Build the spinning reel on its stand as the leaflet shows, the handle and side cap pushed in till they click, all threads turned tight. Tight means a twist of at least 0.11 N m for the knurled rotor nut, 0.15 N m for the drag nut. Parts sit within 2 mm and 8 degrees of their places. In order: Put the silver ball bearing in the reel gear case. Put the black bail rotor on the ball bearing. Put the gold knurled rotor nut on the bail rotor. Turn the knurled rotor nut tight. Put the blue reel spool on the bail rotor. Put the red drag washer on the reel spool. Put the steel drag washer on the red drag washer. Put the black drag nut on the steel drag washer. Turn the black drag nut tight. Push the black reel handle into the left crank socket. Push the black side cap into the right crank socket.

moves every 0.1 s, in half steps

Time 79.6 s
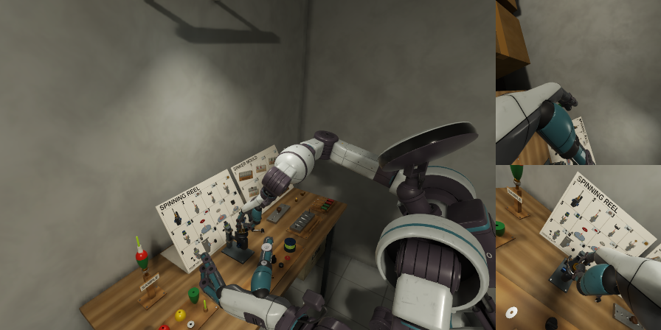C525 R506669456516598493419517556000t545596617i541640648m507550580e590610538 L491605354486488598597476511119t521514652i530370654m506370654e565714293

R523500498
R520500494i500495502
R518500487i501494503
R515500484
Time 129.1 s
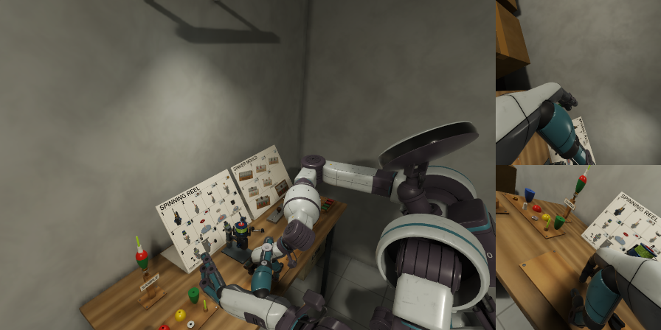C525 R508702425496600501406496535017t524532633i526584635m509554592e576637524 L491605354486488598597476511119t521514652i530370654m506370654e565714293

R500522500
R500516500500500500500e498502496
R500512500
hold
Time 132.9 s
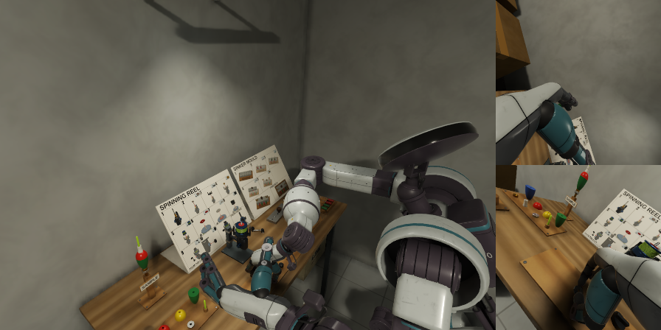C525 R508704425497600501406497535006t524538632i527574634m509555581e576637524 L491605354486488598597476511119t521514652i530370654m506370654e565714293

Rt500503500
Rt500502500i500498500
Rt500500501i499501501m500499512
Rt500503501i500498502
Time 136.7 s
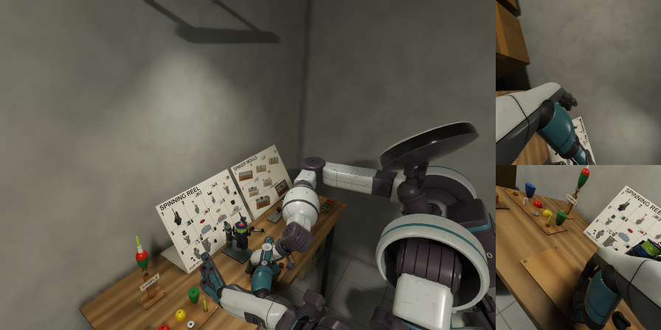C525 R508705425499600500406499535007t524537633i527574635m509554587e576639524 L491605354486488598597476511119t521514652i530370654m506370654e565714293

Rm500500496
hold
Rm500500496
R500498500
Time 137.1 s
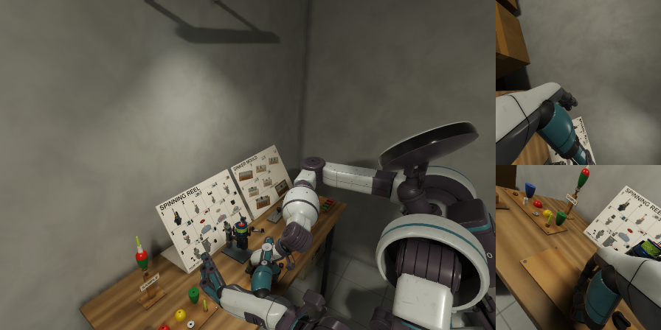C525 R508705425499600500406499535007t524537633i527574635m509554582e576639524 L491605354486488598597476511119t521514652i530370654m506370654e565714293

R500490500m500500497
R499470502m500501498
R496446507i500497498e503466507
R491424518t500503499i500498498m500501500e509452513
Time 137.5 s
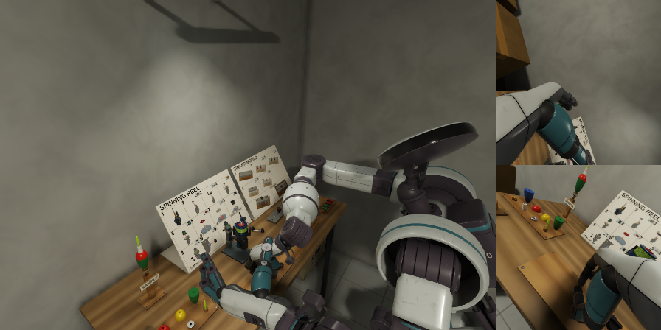C525 R508697426499600500406499535007t524537633i527575636m509555580e576636524 L491605354486488598597476511119t521514652i530370654m506370654e565714293

R484410532m500500503e516444520
R476404544m500500504e521446523
R469406556i500498499e527448529
R466410564e530454531
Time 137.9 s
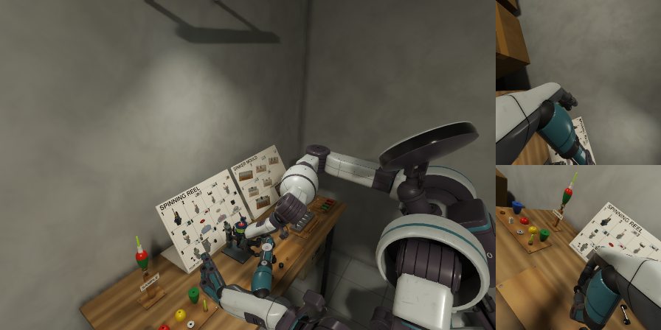C525 R503679435499600500406499535007t524537633i527575635m509555584e580625529 L491605354486488598597476511119t521514652i530370654m506370654e565714293

R463414569e531458529
R462420571e533464530
R460428574m500500502e530468527
R464442572e526474522
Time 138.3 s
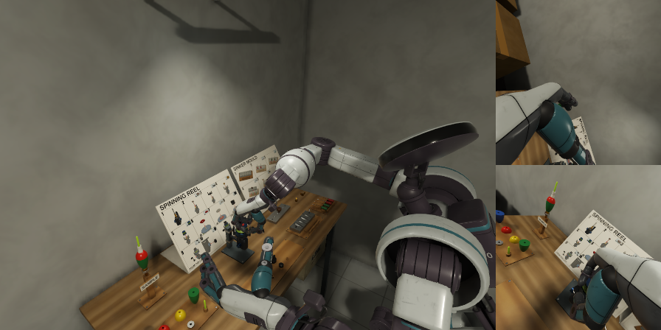C525 R495663449500600500406500534007t524537633i527575635m509555585e587617535 L491605354486488598597476511119t521514652i530370654m506370654e565714293

R464452567e523482520
R470470554e520490517
R478494543
R484506528
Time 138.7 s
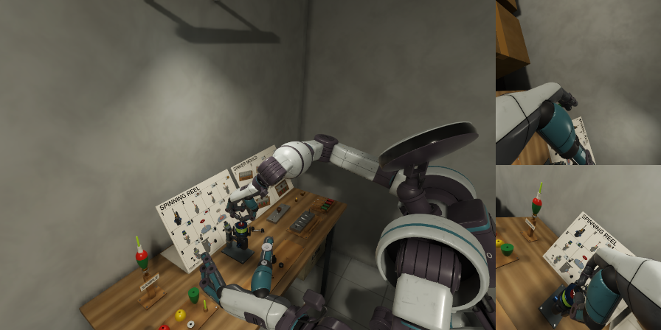C525 R490658459500600500406500534007t524537633i527575635m509555585e591615539 L491605354486488598597476511119t521514652i530370654m506370654e565714293

R493516515
R500514504
hold
hold
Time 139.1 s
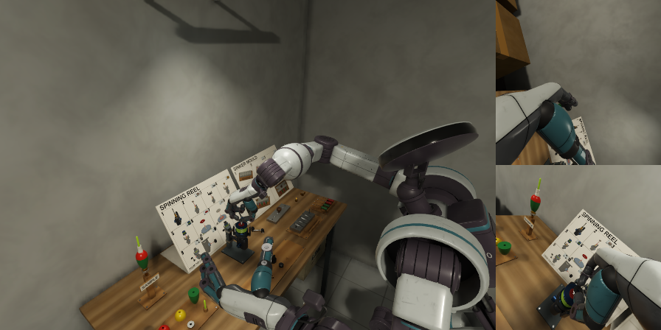C525 R489660461499600500406499534007t524537633i527575635m509555585e591617540 L491605354486488598597476511119t521514652i530370654m506370654e565714293

hold
R500504500
R497508501
R500512500
R500514500
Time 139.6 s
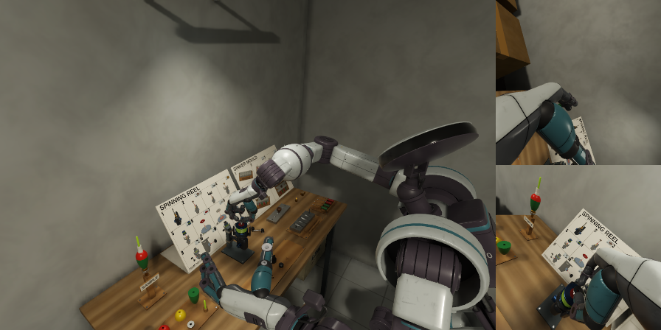C525 R489662461499600500406499534007t524537633i527575635m509555585e591618540 L491605354486488598597476511119t521514652i530370654m506370654e565714293

R500516500
R500516500
R500512500
R500508500
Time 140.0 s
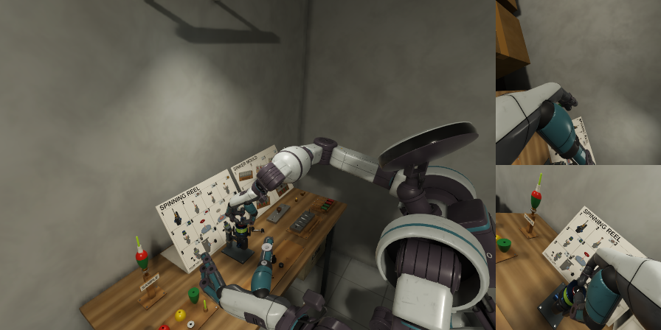C525 R489665461499600500406499534007t524537633i527575635m509555585e591619540 L491605354486488598597476511119t521514652i530370654m506370654e565714293

hold
hold
hold
Rt500501500i500499500
Rt500501500i500499500
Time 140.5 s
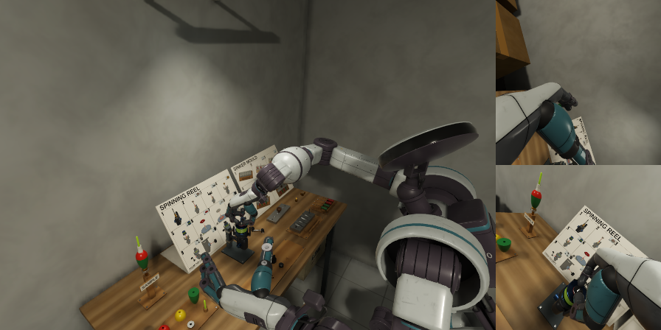C525 R489665461499600500406499534007t524537633i527575635m509555585e591620540 L491605354486488598597476511119t521514652i530370654m506370654e565714293

Rt500499500i500501500
hold
Rt500498500i500502500
Rt500496500i499506500m500500503
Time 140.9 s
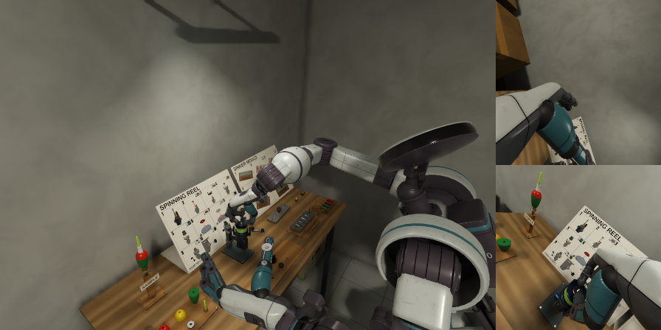C525 R489665461499600500406499534008t524536633i527576635m509555586e591620540 L491605354486488598597476511119t521514652i530370654m506370654e565714293

Rt500496500i499507500m500500505
Rt500498500m500500505
Rm500500504
hold
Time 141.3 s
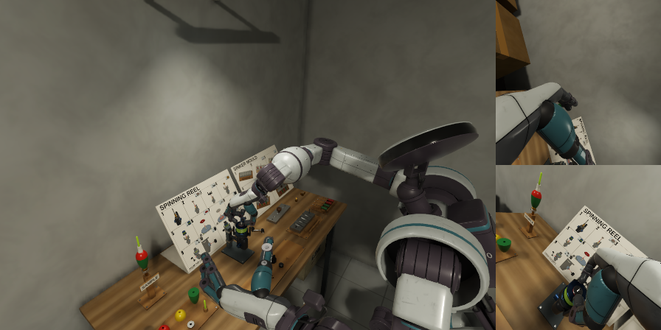C525 R489665461499600500406499534015t524533633i526583635m509554592e591620540 L491605354486488598597476511119t521514652i530370654m506370654e565714293

R500498500
R500494500m500500501
R500490500
R500486500
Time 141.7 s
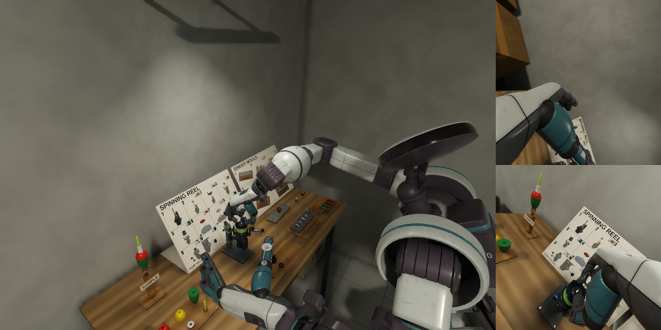C525 R489664461499600500406499534015t524533633i526583635m509554593e591619540 L491605354486488598597476511119t521514652i530370654m506370654e565714293

R500488500
Re499488497
hold
hold
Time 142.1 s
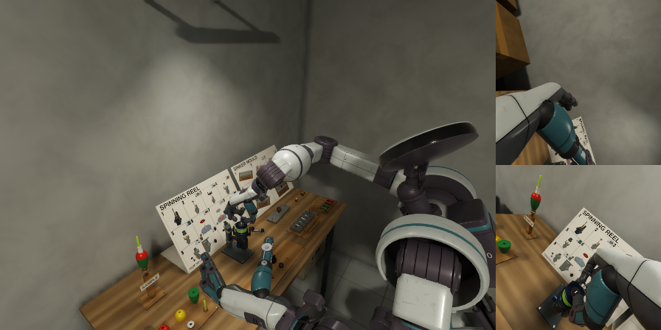C525 R489662461499600500406499534015t524533633i526583635m509554593e591617540 L491605354486488598597476511119t521514652i530370654m506370654e565714293

hold
R501490498t500497500i499503500
R507482497t500493501i499507500
R522480488t500494500
R544488476
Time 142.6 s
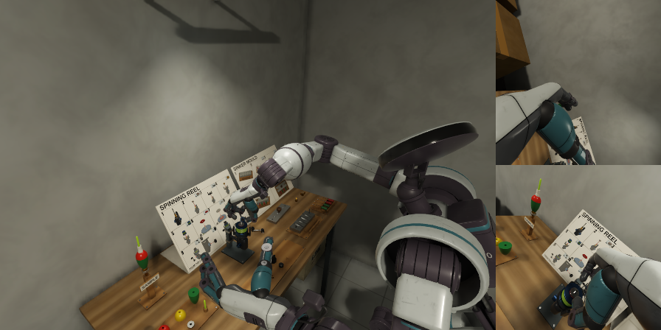C525 R491660460499600500406499534023t524528634i525589635m509554593e591616540 L491605354486488598597476511119t521514652i530370654m506370654e565714293

R569504463e508492505
R586522455e511500509
R593544455502498501500e511512512
R592562459e510524514
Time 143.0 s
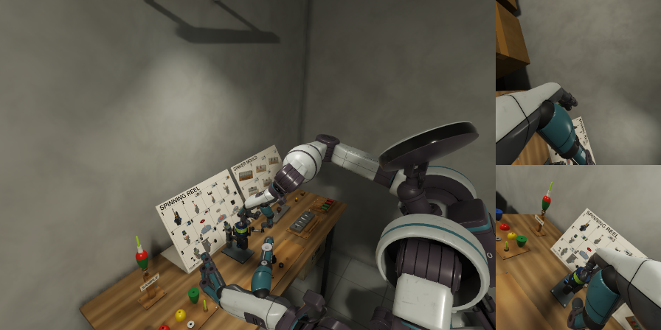C525 R506663452498600501406498534025t524527633i525590635m509554593e594616542 L491605354486488598597476511119t521514652i530370654m506370654e565714293

R579584472500498500500e509540513
R563594483e509548513
R542602498500498500500
R522594507
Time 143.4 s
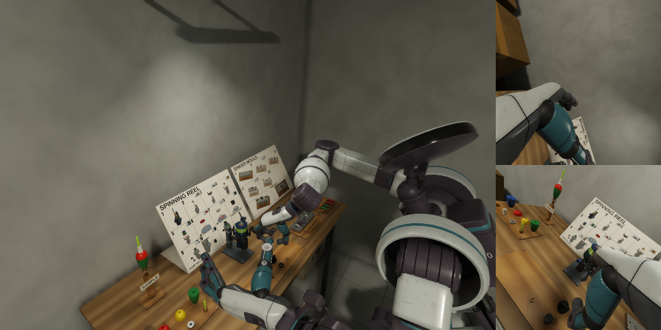C525 R519681448497600501406496533025t524527633i525590635m509554593e596626545 L491605354486488598597476511119t521514652i530370654m506370654e565714293

R508582510e507548507
R501564506
R501542503
R501526503
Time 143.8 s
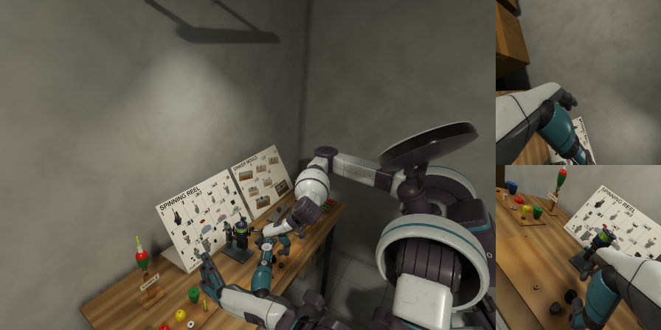C525 R520695450497600501406497533025t524527633i525590635m509554593e597634546 L491605354486488598596476511119t521514652i530370654m506370654e565714293

R499512502
hold
hold
hold
R501504498
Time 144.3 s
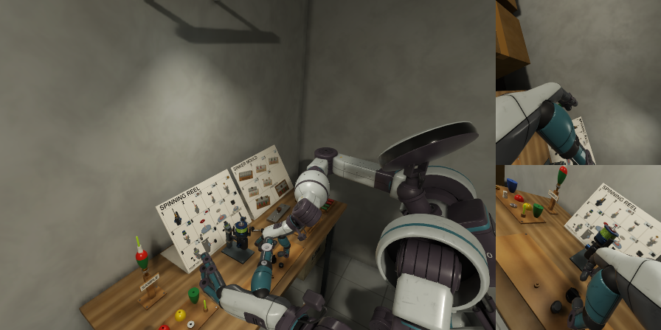C525 R520696450497600501406497533025t524527633i525590635m509554593e597635546 L491605354486488598597476511119t521514652i530370654m506370654e565714293

R501512498
R500522500
R500528500500498500500e502514501
R500530500e502514501
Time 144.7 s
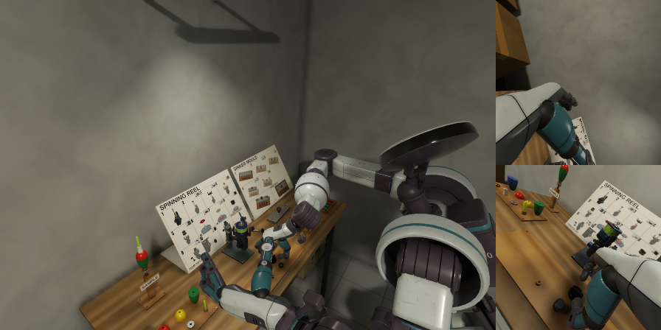C525 R520700450497600501405497532025t524527633i525590635m509554593e597638546 L491605354486488598596476511119t521514652i530370654m506370654e565714293

R500528500e500510500
R500520500
R500514500
hold
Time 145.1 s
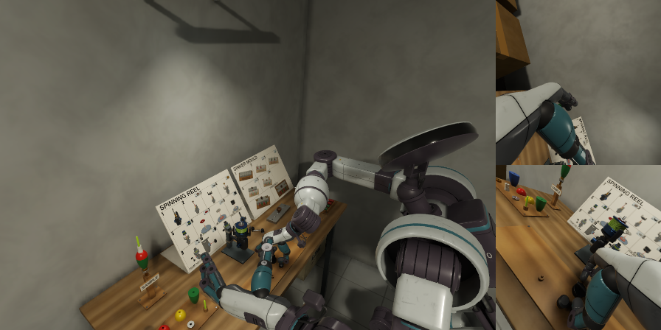C525 R520704450497600501405497532025t524527633i525590635m509554593e597639546 L491605354486488598597476511119t521514652i530370654m506370654e565714293

hold
hold
Rt500503500i500496500
Rt501505500i501495500
Ri501495500
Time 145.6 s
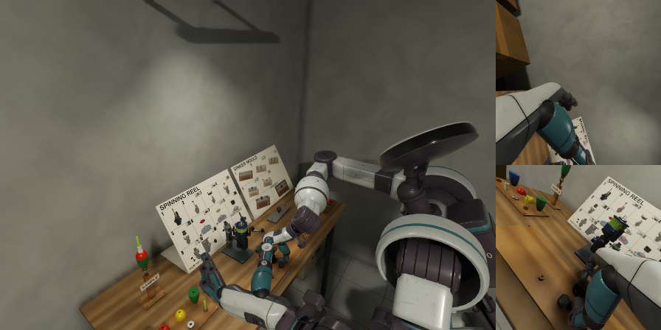C525 R520705450497600501405496532021t524529633i525587635m509554593e597640546 L491605354486488598597476511119t521514652i530370654m506370654e565714293

Rt500503500i501495500
Ri501495500
Rt499502500i500495500
Rt500501500i499500500
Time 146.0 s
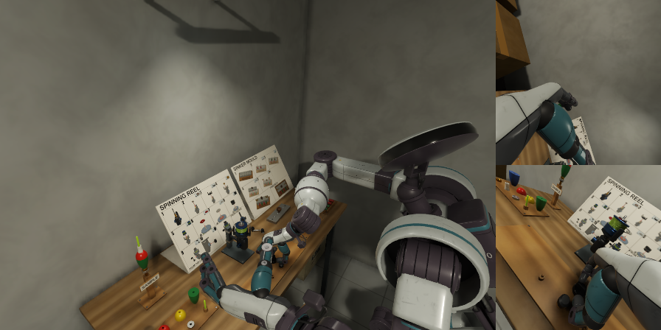C525 R520705450497600501405497532015t524532633i526581635m509554593e597640546 L491605354486488598597476511119t521514652i530370654m506370654e565714293

Rt500500499i500499499m500500499
Rt501502499i501497499m500500496
Rt501504499i501495498
Rm500500496
Rt500505498i501494498m500500496
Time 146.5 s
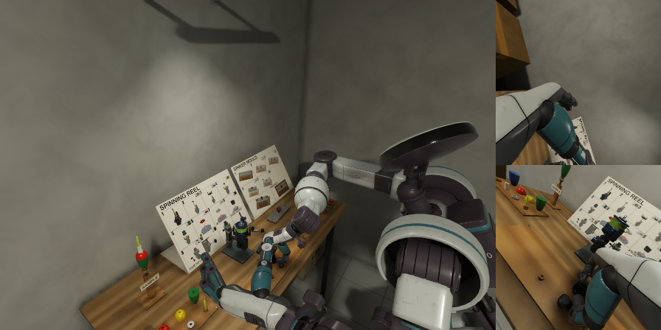C525 R520705450497600501405497532014t525533633i526580635m509555589e597640546 L491605354486488598597476511119t521514652i530370654m506370654e565714293

Rm500500496
Rm500500496
Rt500504499m500500496
R500498500
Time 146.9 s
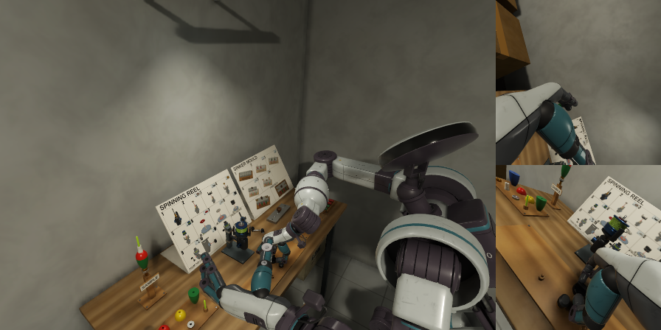C525 R520705450497600501405497532013t524534633i526580635m509555583e597640546 L491605354486488598597476511119t521514652i530370654m506370654e565714293

R500490500m500500496
R500478500
R499458497
R500438496m500501499e497464498
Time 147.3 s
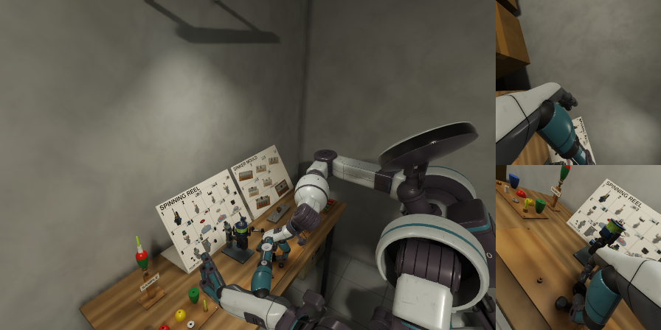C525 R520701450497600501405497532013t524534633i526580635m509555580e597638546 L491605354486488598597476511119t521514652i530370654m506370654e565714293

R496416491e492446495
R490400489e489436491
R478394493e489438488
R464394501e491436487
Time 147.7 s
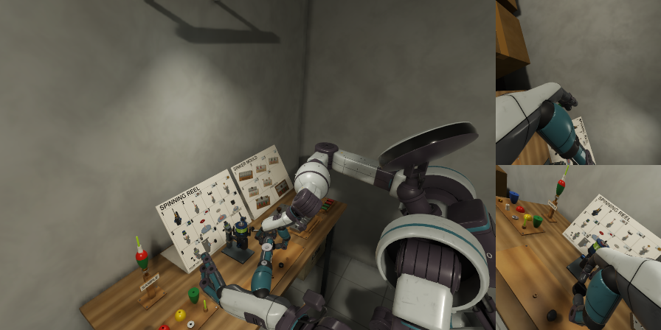C525 R519685448496600501405496532014t524534633i526580635m509556579e595626545 L491605354486488598597476511119t521514652i530370654m506370654e565714293

R448404512
R434414522
R425430533
R419442538e491472487
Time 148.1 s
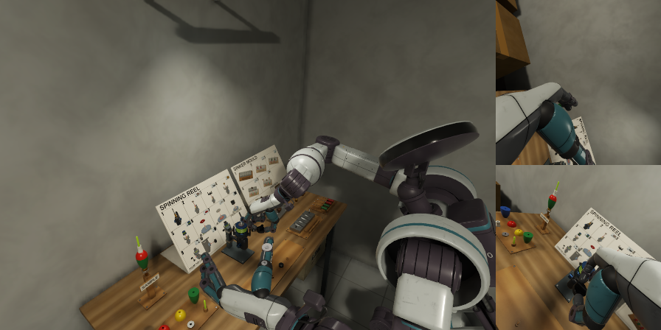C525 R506664451497600501405497532014t524534633i526580635m509556579e594618542 L491605354486488598597476511119t521514652i530370654m506370654e565714293

R422458540502502501500e492480490
R430472536e490486489
R445490531
R458504525
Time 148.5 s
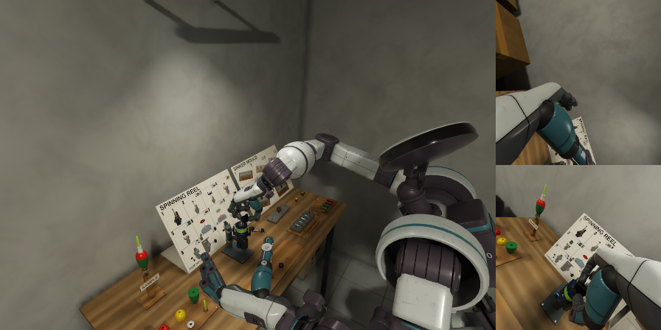C525 R492658458498600501405498532014t524534633i526580635m509556579e592614540 L491605354486488598596476511119t521514652i530370654m506370654e565714293

R476514515
R491516506
hold
hold
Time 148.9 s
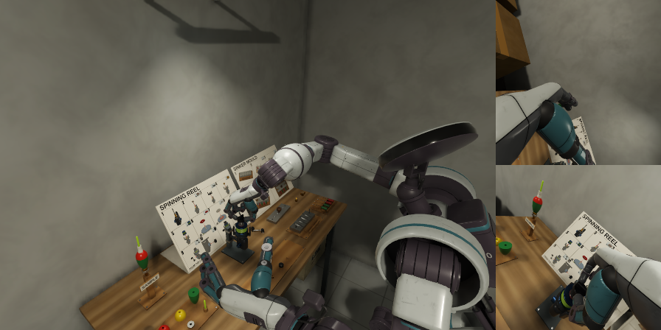C525 R489660460497600501405497532014t524534633i526580635m509556579e591617540 L491605354486488598596476511119t521514652i530370654m506370654e565714293

hold
hold
R500504500498500499500
R500506500497500498500
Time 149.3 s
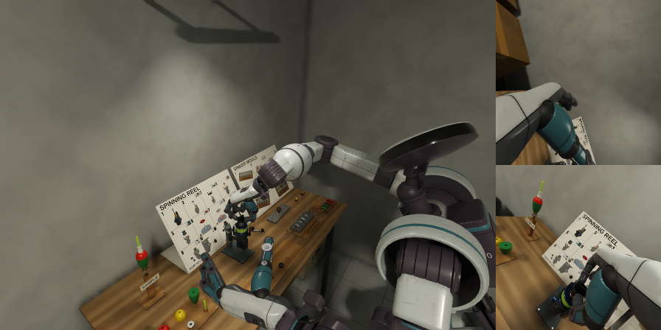C525 R489661460497600501405497533014t524534633i526580635m509556579e592617540 L491605354486488598597476511119t521514652i530370654m506370654e565714293

R500510500495500497500
R500512500495500497500
R500514500
R500512500498500499500
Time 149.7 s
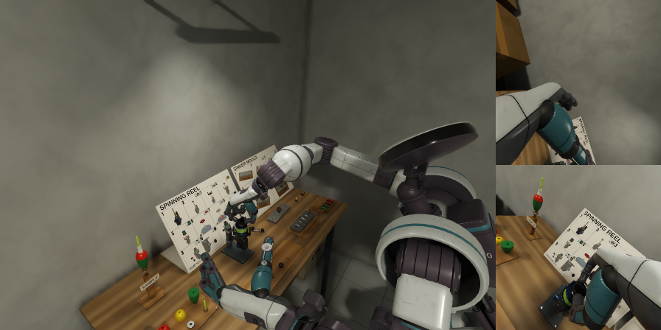C525 R489663460499600498405500533014t524534633i526580635m509556579e592619541 L491605354486488598597476511119t521514652i530370654m506370654e565714293

R500510500
R500506500
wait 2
R500502500t500502499i500497499
Rt500500499i500499500
Rt500499500i500501500
Rt500499500
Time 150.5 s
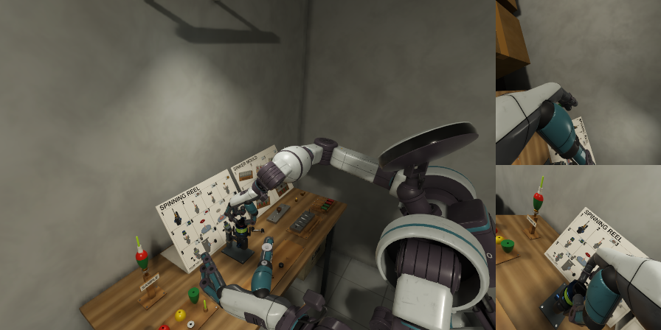C525 R489664460499600498405500533015t524533633i526582635m509556579e592620541 L491605354486488598597476511119t521514652i530370654m506370654e565714293

Rt500499500i500501500
Rt500498500i500501500
Rt500495501i500504500
Rt500495500
Rt500499500i499503500m500499503
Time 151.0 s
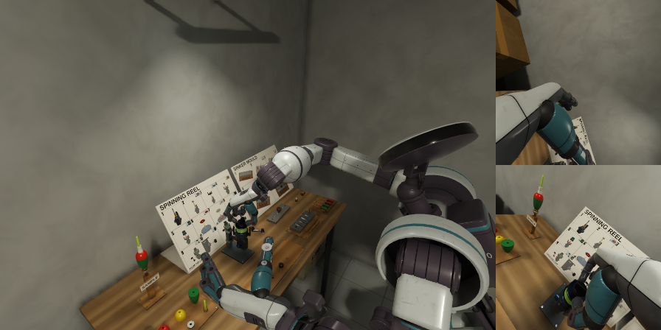C525 R489664460499600498405500533022t524528633i526586635m509556579e592620541 L491605354486488598597476511119t521514652i530370654m506370654e565714293

Rm500500507
R500496500m500500507
R500490500m500500508
R500480500m500500506e501484498
